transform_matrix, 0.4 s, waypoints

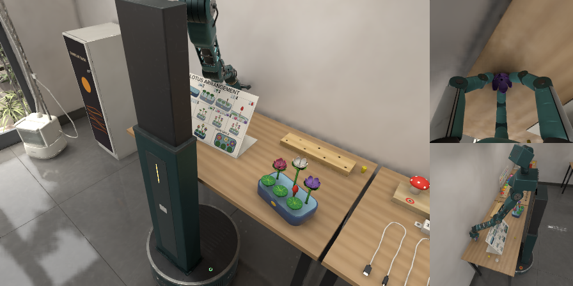R 542 164 23, 0 1 -100, -100 -6 0, 33, tips 0 -25 152, 22 12 151, -21 12 151. Base. Camera -657 -674 845, 62 50 -61, 63 -77 1
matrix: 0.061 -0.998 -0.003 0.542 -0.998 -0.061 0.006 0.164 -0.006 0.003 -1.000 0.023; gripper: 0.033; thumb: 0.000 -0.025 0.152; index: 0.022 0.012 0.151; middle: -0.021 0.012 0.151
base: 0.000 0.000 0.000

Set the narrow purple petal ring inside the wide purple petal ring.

matrix: 0.061 -0.998 -0.003 0.541 -0.998 -0.061 0.006 0.162 -0.006 0.002 -1.000 0.040; gripper: 0.018; thumb: 0.000 -0.019 0.149; index: 0.013 0.007 0.147; middle: -0.012 0.007 0.147
base: 0.000 0.000 0.001
